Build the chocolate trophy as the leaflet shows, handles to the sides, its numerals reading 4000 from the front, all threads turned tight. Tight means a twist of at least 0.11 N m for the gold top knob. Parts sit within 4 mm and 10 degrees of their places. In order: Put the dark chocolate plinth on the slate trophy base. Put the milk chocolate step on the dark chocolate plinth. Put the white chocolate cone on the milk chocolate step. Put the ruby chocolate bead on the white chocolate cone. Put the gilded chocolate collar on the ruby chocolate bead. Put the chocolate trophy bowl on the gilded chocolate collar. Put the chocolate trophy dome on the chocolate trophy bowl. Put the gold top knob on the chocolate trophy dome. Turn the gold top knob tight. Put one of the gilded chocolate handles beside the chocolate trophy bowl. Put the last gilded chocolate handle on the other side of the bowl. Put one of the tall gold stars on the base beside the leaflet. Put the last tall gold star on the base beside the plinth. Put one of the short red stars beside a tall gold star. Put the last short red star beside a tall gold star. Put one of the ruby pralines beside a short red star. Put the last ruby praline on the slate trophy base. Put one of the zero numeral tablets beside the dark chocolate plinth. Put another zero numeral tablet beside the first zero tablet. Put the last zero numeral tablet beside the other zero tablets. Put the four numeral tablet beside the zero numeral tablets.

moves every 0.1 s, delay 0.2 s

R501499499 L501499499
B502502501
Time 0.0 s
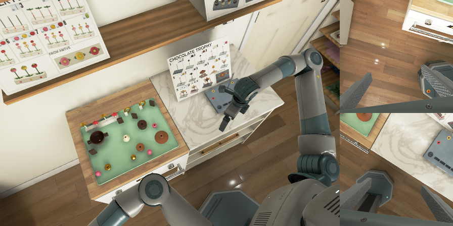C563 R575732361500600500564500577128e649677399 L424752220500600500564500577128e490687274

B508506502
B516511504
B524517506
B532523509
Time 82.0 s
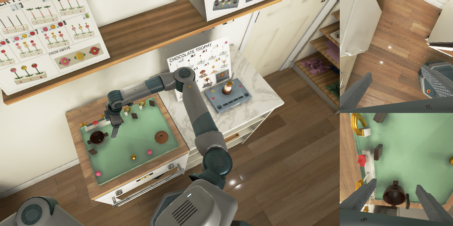C563 R416774367467593485540499408102e519708402 L340752195500600500553500585128e398687257

R467503482
R481501490501500501500
hold
R499498499
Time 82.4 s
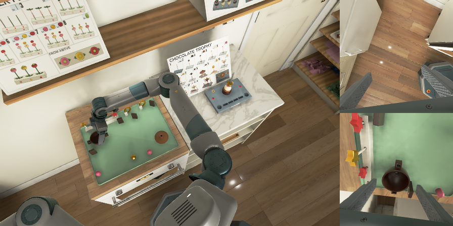C563 R399776359467593483543499410102e503709396 L340752195500600500553500585128e398687257

hold
hold
hold
hold
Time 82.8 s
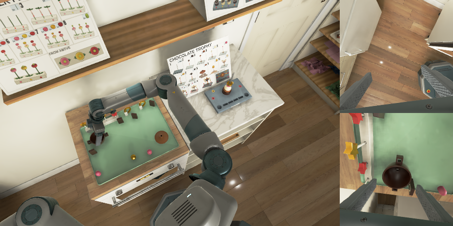C563 R396776358466593484543500410102e500709395 L340752195500600500553500585128e398687257

R501499500
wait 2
R502507501
R502515501500499500500
R502522501
R501523500
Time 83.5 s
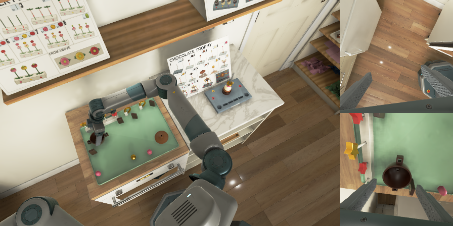C563 R396777358466593484543500410102e501709395 L340752195500600500553500585128e398687257

R501521499
R501517499
R501511499
hold
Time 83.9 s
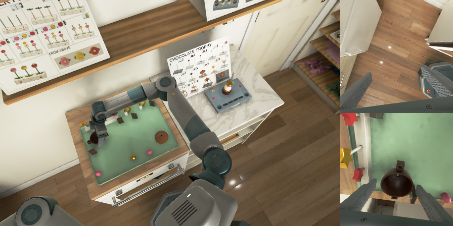C563 R397785358467593483544500410102e501714394 L340752195500600500553500585128e398687257

hold
R501499499500500500493
hold
hold
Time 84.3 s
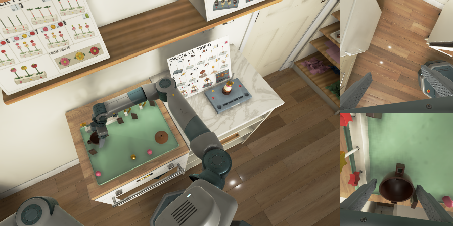C563 R397788358466593483544500410102e501716394 L340752195500600500553500585128e398687257

R501499500500500500493
hold
R501499500500500500493
hold
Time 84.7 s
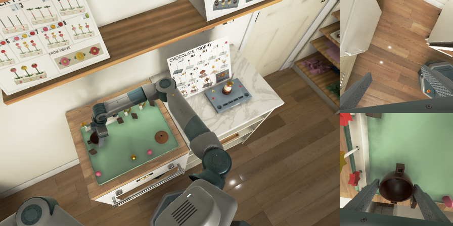C563 R397788358467593483544500410088e501716394 L340752195500600500553500585128e398687257

R501499499500500501493
hold
hold
hold
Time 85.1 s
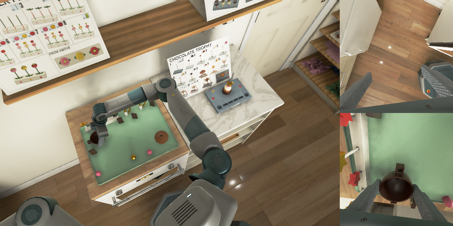C563 R397788358467593483544500410081e501716394 L340752195500600500553500585128e398687257

R501499499500500500493
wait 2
R501492499
R502484500
R507477502
R515474504
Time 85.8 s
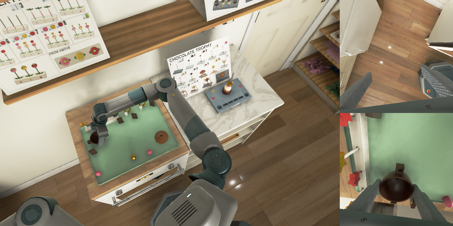C563 R397788358466593483544500410080e501716394 L340752195500600500553500585128e398687257

R527474508
R539475513
R550477517
R556477519
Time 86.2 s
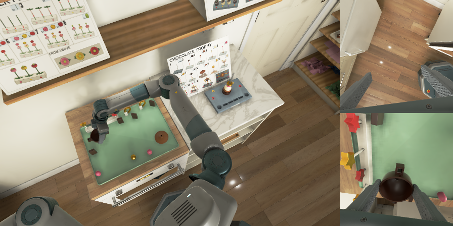C563 R401779360466592483544500410080e505711397 L340752195500600500553500585128e398687257

R560478519e554488516
R561478519e558488514
R561480519e558489511
R561481519
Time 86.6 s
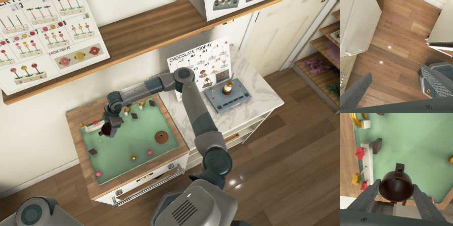C563 R419772366465592483544500410080e524708403 L340752195500600500553500585128e398686256

R561481520
R561481520
R561481520
R561481519
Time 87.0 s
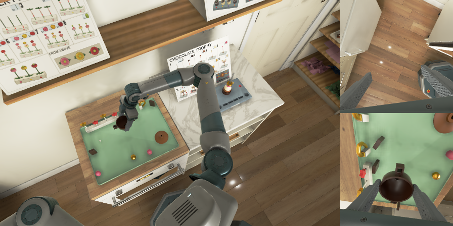C563 R441765373465592483544500410080e546704406 L340752195500600500553500585128e398687256

R561481519
R561481519
R561481520
R561481520
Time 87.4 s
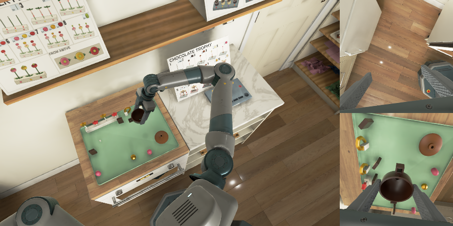C563 R462758380465592483544500410080e570703404 L340752195500600500553500585128e398687256

R561481520
R561481519
R561481519
R561481519
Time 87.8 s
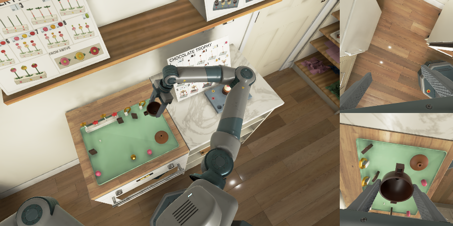C563 R484752387465592483544500410080e591703397 L340752195500600500553500585128e398687256

R561480520e543505475
R561481520e540507474
R561481520e535508473
R561481519e531509475
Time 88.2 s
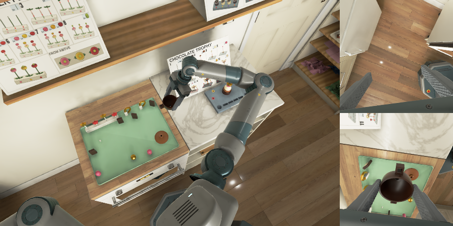C563 R505746394466592483544500410080e609704387 L340752195500600500553500585128e398687256

R561481520
R561481520
R561481521
R560482521
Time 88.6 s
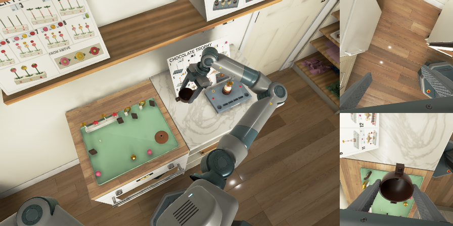C563 R527739401465592483544500410080e622707377 L340752195500600500553500585128e398687256

R560482523500501499500e519490481
R560483524e519477479 Le500500500
R560483525e517466479
R559484527e514461480
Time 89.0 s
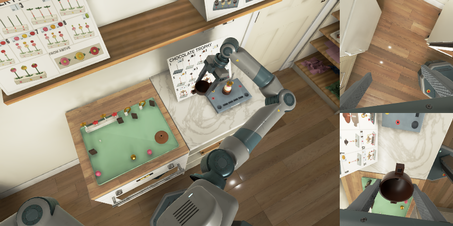C563 R548733408465592483544500410080e630707369 L340752195500600500553500585128e398687256

R557485530e507458486
R556487533e502455489
R553489538e494457497
R549492542e486460506
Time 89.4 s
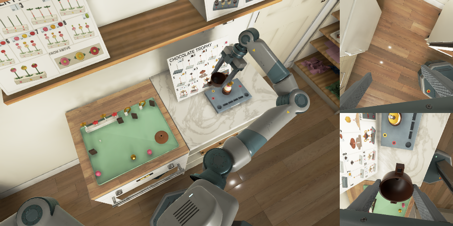C563 R569728418466592482544499410080e635695362 L340752195500600500553500585128e398687256

R545496544e479468516
R540501541e476475520
R530508531e481488518
R519514519e488498513
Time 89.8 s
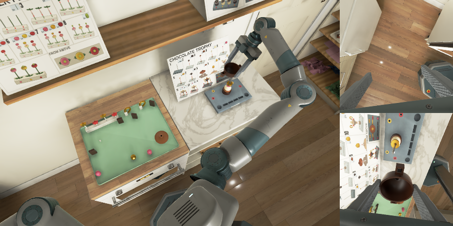C563 R587725432465592482544499410080e631681363 L340752195500600500553500585128e398687256

R509512509
hold
hold
hold
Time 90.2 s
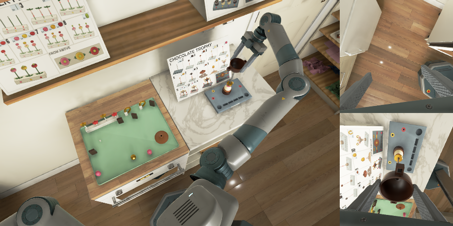C563 R595729440466592483543499410080e627678368 L340752195500600500553500585128e398687256

hold
hold
hold
hold
hold
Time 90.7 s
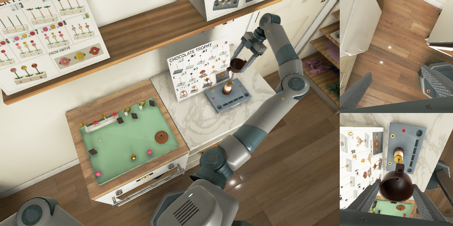C563 R595730441466593483543499410080e627679368 L340752195500600500553500585128e398687256

R500502497
R500505497
R500507497
R501507498
R501507498
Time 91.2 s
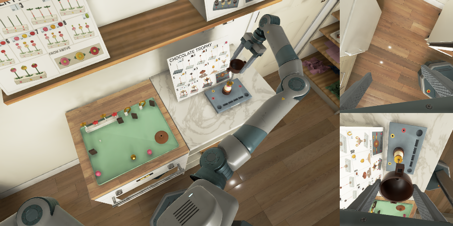C563 R595731440466593483543499410080e627679368 L340752195500600500553500585128e398687256

R501507498
R500508498
R500509498
R500511498
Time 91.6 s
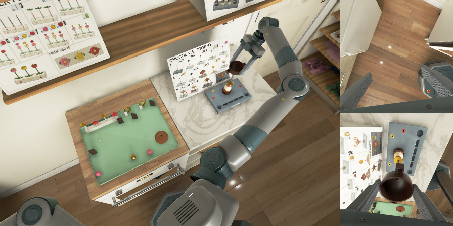C563 R595734440466592483543499410080e628680367 L340752195500600500553500585128e398687256

R501514498
R501520498
R501526498
R501531498
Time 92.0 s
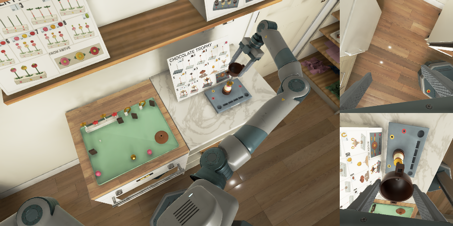C563 R595739440466593483543500410080e628681367 L340752195500600500553500585128e398687256

R500533498
R500531498
R500526498
R501520498
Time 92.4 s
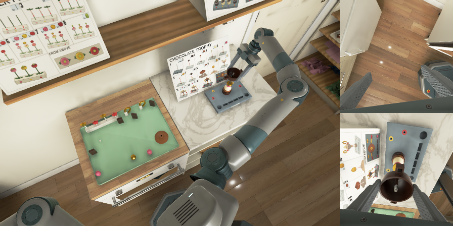C563 R595751440466592483543500410080e629684367 L340752195500600500553500585128e398687256

R501514498
R501508498
hold
hold
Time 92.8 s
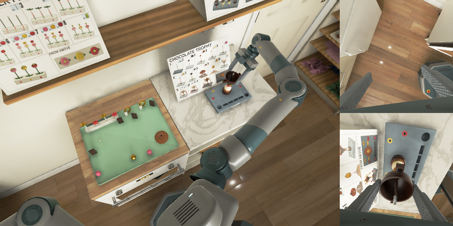C563 R595758440466592483543500410080e629686367 L340752195500600500553500585128e398687256

hold
R501499498500500500510
hold
hold
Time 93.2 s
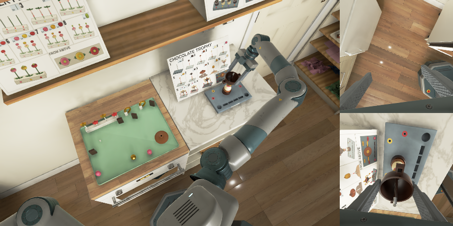C563 R595759440466593483543500410080e629686367 L340752195500600500553500585128e398687256

hold
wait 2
R498488498
R494479495
R481479486501498500500
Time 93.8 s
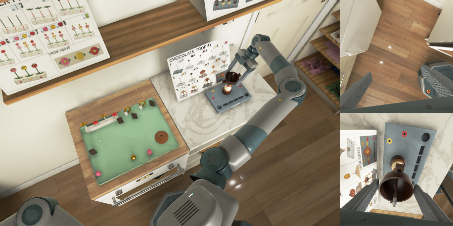C563 R595759440466592483543500410090e629686367 L340752195500600500553500585128e398687256

R466487477501496500500
R454496469503491499500e506496492
R449502466504485499500
R448507465505481498500
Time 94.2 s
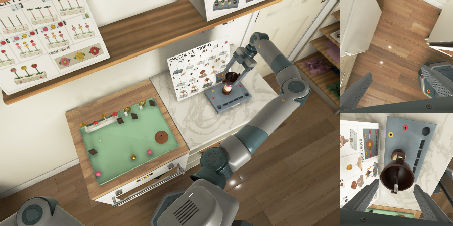C563 R589753437467593483545500411090e630683365 L340752195500600500553500585128e398687256

R450510465505478498500
R451512464505477498500
R452513463504477498493
R453514463503477499500
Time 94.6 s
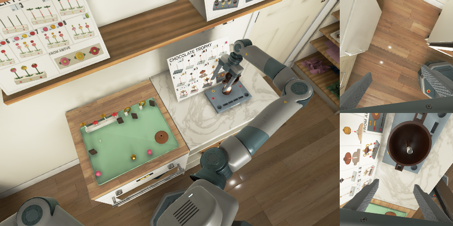C563 R571755426473595482562503422090e631682364 L340752195500600500553500585128e398687256

R454515463503477499493
R454516463503477499500
R454516463503477498493e479517526
R454516462502477498500
